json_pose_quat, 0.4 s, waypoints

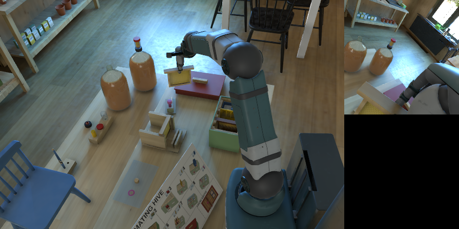R 343 -553 1230, 15 3 -99, 23 -97 0, 6, tips 16 32 124, 16 62 126, 7 45 63. Base. Camera 213 468 2065, 12 -66 -74, -99 -9 -8
{"arm": {"position": [0.343, -0.553, 1.230], "rotation": [0.009, -0.990, -0.113, -0.079], "gripper": 0.006, "thumb": [0.016, 0.032, 0.124], "index": [0.016, 0.062, 0.126], "middle": [0.007, 0.045, 0.063]}, "base": [0.000, 0.000, 0.000]}

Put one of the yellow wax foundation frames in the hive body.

{"arm": {"position": [0.343, -0.552, 1.230], "rotation": [0.008, -0.990, -0.113, -0.078], "gripper": 0.000, "thumb": [0.017, 0.044, 0.121], "index": [0.018, 0.049, 0.121]}, "base": [0.032, -0.002, -0.157]}
